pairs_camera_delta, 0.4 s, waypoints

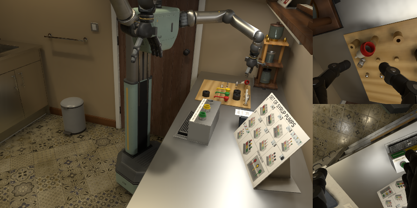R -46 -213 1116, -4 89 45, 67 -31 67, 126, tips 0 -75 145, 23 74 147, 0 74 147, -23 74 147. L 703 -231 1916, 5 70 71, -61 58 -53, 47, tips 0 33 145, 23 -103 129, 0 -32 147, -23 -102 129. Base. Camera 1626, 3 -90 -44

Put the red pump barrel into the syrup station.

R: position x=+0 y=+0 z=+0 rotation rx=+0.0 ry=+0.0 rz=-0.1 | L: position x=+4 y=+43 z=+28 rotation rx=+11.5 ry=+14.9 rz=+9.1 grip=+1 thumb thumb_x=+0 thumb_y=+0 thumb_z=+0 index index_x=+0 index_y=+1 index_z=+1 middle middle_x=+0 middle_y=+0 middle_z=+0 ring ring_x=+0 ring_y=+0 ring_z=+0 | base forward=+0 left=+0 turn_left=+0.0
